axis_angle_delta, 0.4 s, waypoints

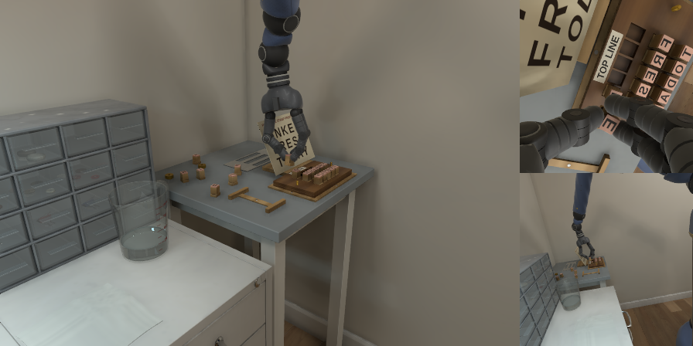R 17 -967 90, -10 17 -98, -73 66 19, 4, tips 0 -14 175, 15 7 175, -15 17 179. Base. Camera 445 -89 409, -34 -87 -36, -93 37 -1

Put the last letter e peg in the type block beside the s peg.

position: -4.3 -1.7 -1.0; rotation: 0.24 -0.25 0.94 13.0; gripper: 0.0; thumb: 0.0 0.6 -0.1; index: 0.0 0.2 0.1; middle: 0.0 -1.4 -0.5
